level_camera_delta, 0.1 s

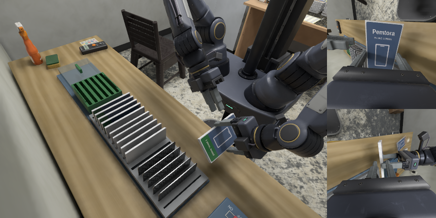R 181 454 437, 45 71 -54, 45 -71 -55, 24. L 206 512 361, -44 73 53, 46 69 -56, 85. Base. Camera 1449, 1 73 68, 100 -2 0

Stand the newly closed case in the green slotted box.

R500500500 L494490508502500501492 B500500500
